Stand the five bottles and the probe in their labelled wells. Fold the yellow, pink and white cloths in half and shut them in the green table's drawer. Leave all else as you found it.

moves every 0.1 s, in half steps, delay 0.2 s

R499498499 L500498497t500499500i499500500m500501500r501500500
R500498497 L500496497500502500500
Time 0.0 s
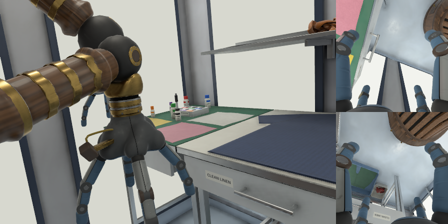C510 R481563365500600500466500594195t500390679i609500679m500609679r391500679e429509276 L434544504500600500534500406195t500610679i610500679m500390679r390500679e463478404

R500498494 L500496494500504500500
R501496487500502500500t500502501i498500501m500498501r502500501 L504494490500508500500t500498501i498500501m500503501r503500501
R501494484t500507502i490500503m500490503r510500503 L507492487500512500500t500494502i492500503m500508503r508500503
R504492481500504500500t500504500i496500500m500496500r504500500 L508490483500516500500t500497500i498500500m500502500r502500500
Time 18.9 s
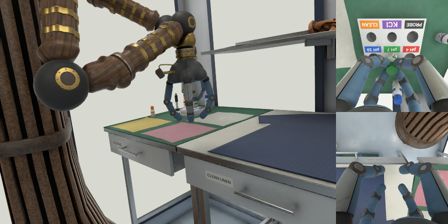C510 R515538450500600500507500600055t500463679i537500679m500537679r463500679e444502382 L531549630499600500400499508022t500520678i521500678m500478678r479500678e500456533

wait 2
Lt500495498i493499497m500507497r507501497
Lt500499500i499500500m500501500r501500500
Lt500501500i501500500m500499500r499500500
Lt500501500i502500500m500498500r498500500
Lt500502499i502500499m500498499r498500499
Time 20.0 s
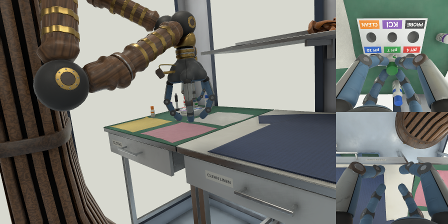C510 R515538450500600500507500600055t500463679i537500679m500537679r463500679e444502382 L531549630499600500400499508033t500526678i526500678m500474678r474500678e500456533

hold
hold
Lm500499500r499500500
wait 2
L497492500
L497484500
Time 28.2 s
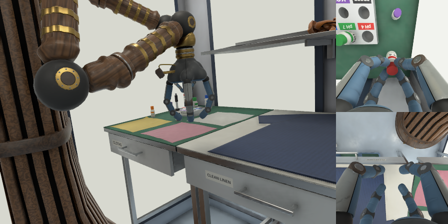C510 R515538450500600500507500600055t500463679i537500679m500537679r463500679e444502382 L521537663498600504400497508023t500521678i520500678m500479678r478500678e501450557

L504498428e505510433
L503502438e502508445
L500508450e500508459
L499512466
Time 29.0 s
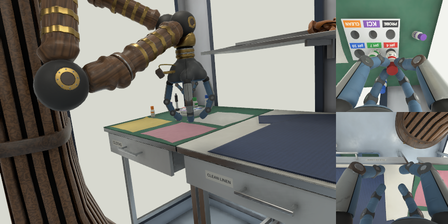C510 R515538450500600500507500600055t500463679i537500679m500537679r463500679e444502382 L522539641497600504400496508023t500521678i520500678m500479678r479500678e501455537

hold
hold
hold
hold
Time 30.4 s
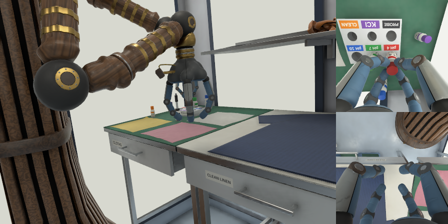C510 R515538450500600500507500600055t500463679i537500679m500537679r463500679e444502382 L522545641497600504400496507023t500521678i520500678m500479678r479500678e499457538

L499512501
L499508499
L499504499
hold
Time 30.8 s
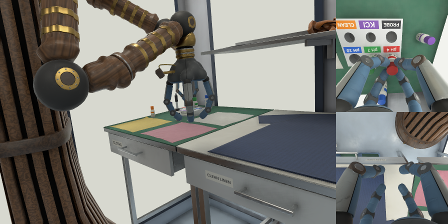C510 R515538450500600500507500600055t500463679i537500679m500537679r463500679e444502382 L522549641496600504400496507023t500521678i520500678m500479678r479500678e498459539

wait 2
Lt500495497i493500496m500506497r506500497
Lt500500499i499500500m500501500r501500500
Lt500501500i501500500m500499500r499500500
Lt500501500i501500500m500499500r499500500
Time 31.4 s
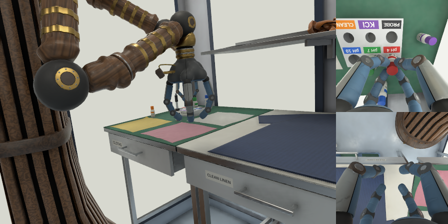C510 R515538450500600500507500600055t500463679i537500679m500537679r463500679e444502382 L522549640497600504400496507023t500521678i521500678m500478678r478500678e498459539

Lt500502500i502500499m500498499r498500499
Lt500503500i503500500m500497500r497500500
Lt500508500i508500500m500492500r492500500
hold
Li506500500
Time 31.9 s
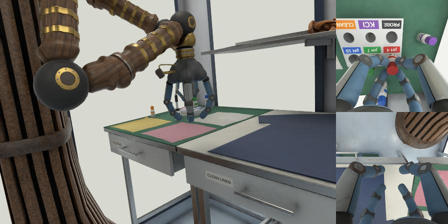C510 R515538450500600500507500600055t500463679i537500679m500537679r463500679e444502382 L522549640497600504400496507031t500525678i524500678m500475678r475500678e498459539

Li503500501
hold
Lt500501500
hold
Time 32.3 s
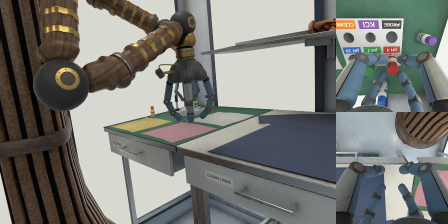C510 R515538450500600500507500600055t500463679i537500679m500537679r463500679e444502382 L521549640497600504400496508044t500532678i532500679m500469678r468500679e498459539

hold
hold
hold
L497500500
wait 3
L499492499
L499484499e507488501
L500474500e511484500
L499464501e511484500
L504460504
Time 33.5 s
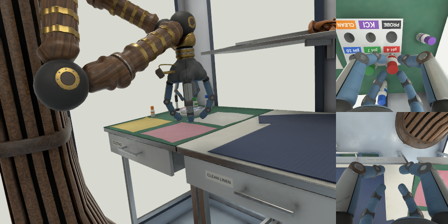C510 R515538450500600500507500600055t500463679i537500679m500537679r463500679e444502382 L522547640497600504400497507044t500532678i532500679m500469678r468500679e500457538

L514460508499500499500
L527470515
L539478523498500496500
L551488528498500493500
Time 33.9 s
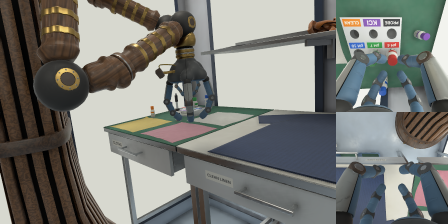C510 R514538450500600500507500600055t500463679i537500679m500537679r463500679e444503382 L524539642497600503400497507044t500532678i532500679m500469678r468500679e502453540

L559494530498500493500e508472553
L563496532498500493500e507470561
L563496532497500492500e501472561
L559498530497500492500e497478562
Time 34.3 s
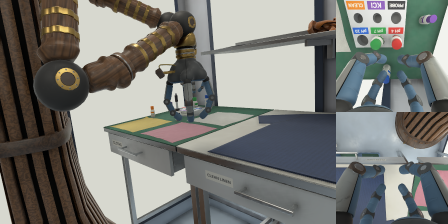C510 R515538450500600500507500600055t500463679i537500679m500537679r463500679e444502382 L536537648501600502400501507044t500532678i532500679m500469678r468500679e503447551

L555500529498500493500e491482563
L545506522500500494500e489488553
L532512516500500494500e489492541
L517516508
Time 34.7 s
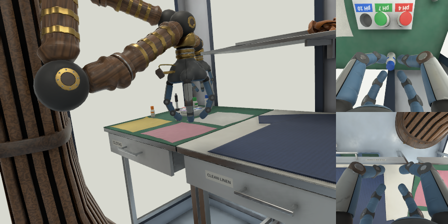C510 R515538450500600500507500600055t500463679i537500679m500537679r463500679e444502382 L550537654505600499400505507044t500532678i532500679m500469678r468500679e502443564

L509516503
L501514499
L499510499
hold
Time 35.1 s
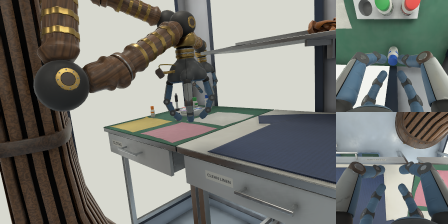C510 R514538450500600500507500600055t500463679i537500679m500537679r463500679e444503382 L554541656506600499400506507044t500532678i532500679m500469678r468500679e501444568

hold
hold
L497500500
L496504499
L496510499
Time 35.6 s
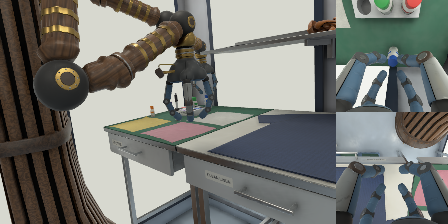C510 R514538450500600500507500600055t500463679i537500679m500537679r463500679e444503382 L554542656507600499401507507044t500532678i532500679m500469678r468500679e500444568

L499514499
L499516499
L497518497
L496518499
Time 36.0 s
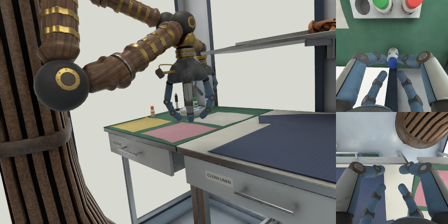C510 R514538450500600500507500600055t500463679i537500679m500537679r463500679e444503382 L554545656507600499400507507044t500532678i532500679m500469678r468500679e499446570

L496516499
L497510500
L499506499
hold
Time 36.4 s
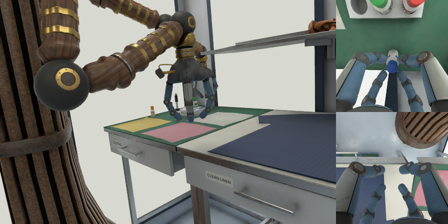C510 R514538450500600500507500600055t500463679i537500679m500537679r463500679e444503382 L553549656507600499401507507044t500532678i532500679m500469678r468500679e498447571

hold
hold
hold
hold
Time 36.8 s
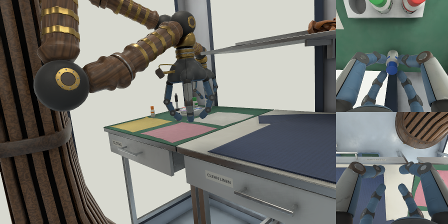C510 R514538450500600500507500600055t500463679i537500679m500537679r463500679e444503382 L554550656507600499401507507044t500532678i532500679m500469678r468500679e498447571

L497496497
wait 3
Lt500495500i494500500m500505500r505500500
Lt500490500i489500500m500510500r511500500
Lt500489500i488500500m500511500r512500500
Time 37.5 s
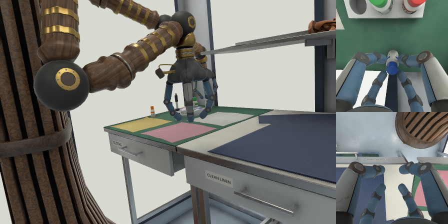C510 R514538450500600500507500600055t500463679i537500679m500537679r463500679e444503382 L554550656507600499401507507042t500531678i530500679m500469679r469500679e498447571

Lt500497500i498500499m500503499r503500499
Lt500497498i493500496m500506497r506500497
Lt500494496i488500493m500511494r511500494
Lt500491495i485500493m500514493r515500493
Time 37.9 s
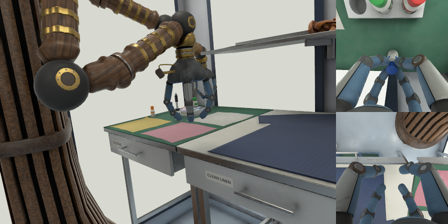C510 R514538450500600500507500600055t500463679i537500679m500537679r463500679e444503382 L554550656507600499401507507026t500523678i522500678m500477678r477500678e498447571

hold
Lm500512494
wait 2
L497492497
L497484497
L498472496
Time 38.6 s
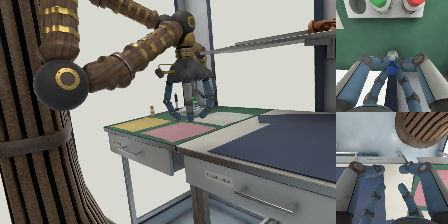C510 R514538450500600500507500600055t500463679i537500679m500537679r463500679e444503382 L554550656507600499401507507023t500521677i521500678m500479677r479501678e498447571

L497464494
L495458490e515482481
L494456483
L492462473
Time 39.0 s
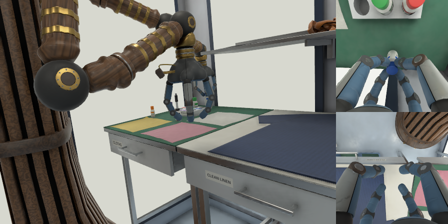C510 R514538450500600500507500600055t500463679i537500679m500537679r463500679e444502382 L553544655507600499401507507023t500521677i521501678m500479677r479501678e501445566

L489474459500500500500
L487484447
L485492437
L485496431e507508430
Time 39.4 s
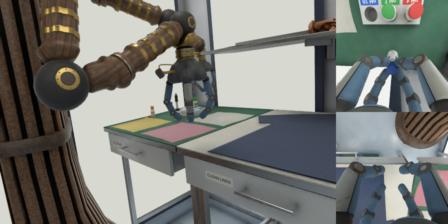C510 R514538450500600500507500600055t500463679i537500679m500537679r463500679e444502382 L552537649508600500401508507023t500521677i521500678m500479677r479501678e504445554

L483496430e506506429
L480498433e502508433
L478500439
L477498446
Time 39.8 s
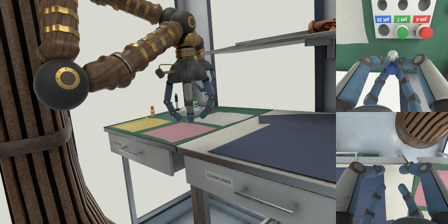C510 R515538450500600500507500600055t500463679i537500679m500537679r463500679e444502382 L548536634508600500401508508023t500521677i521501678m500479677r479501678e505447536

L474500451
L473504461
L478508471
L482510481
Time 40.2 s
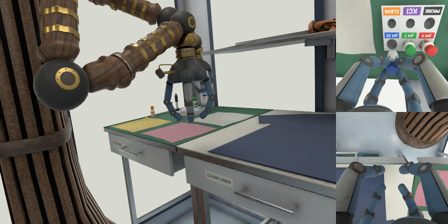C510 R515538450500600500507500600055t500463679i537500679m500537679r463500679e444502382 L543537622508600500401508507023t500521677i521500678m500479677r479501678e503450524

L488512489e500502494
L493510496
L497504500
L497502500
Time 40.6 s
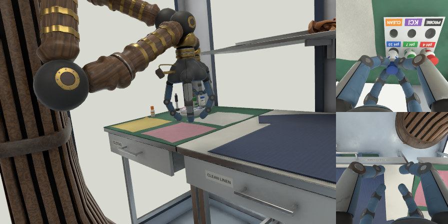C510 R515538450500600500507500600055t500463679i537500679m500537679r463500679e444503382 L540539619508600500401508507023t500521677i521501678m500479677r479501678e502451521

hold
hold
hold
hold
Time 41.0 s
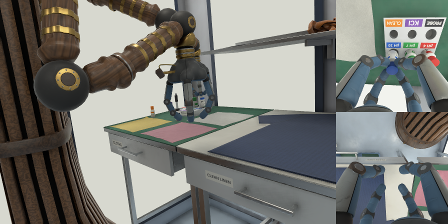C510 R515538450500600500507500600055t500463679i537500679m500537679r463500679e444503382 L540540619507600500401507507023t500521677i521500678m500479677r479501678e502452521

hold
L499500501
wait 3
L496498502
hold
L496500502
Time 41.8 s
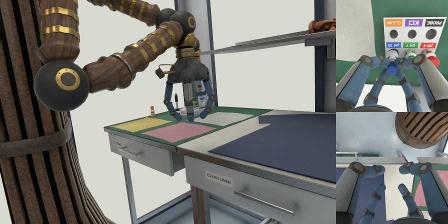C510 R515538450500600500507500600055t500463679i537500679m500537679r463500679e444503382 L540540619507600500401507507023t500521677i521500678m500479677r479501678e502452522

L497504500
L496508499t500493497i486500493r514500492
L494512500
L497516500
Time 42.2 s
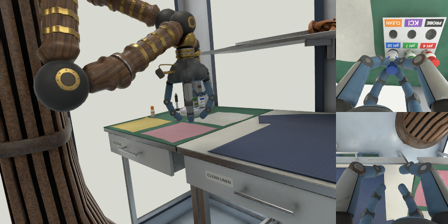C510 R515538450500600500507500600055t500463679i537500679m500537679r463500679e444503382 L540541619507600500401507507023t500522678i521501678m500479677r479501678e502452522

L497518500
L497518500
L497518500
L497516500
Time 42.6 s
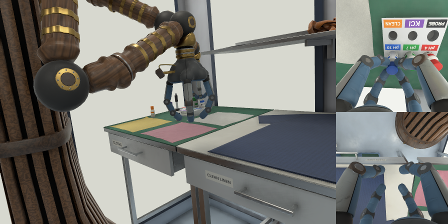C510 R515538450500600500507500600055t500463679i537500679m500537679r463500679e444503382 L540545619507600499401507507023t500522678i521501678m500479677r479501678e501454523

L497512500
L497508500
L500504500
hold
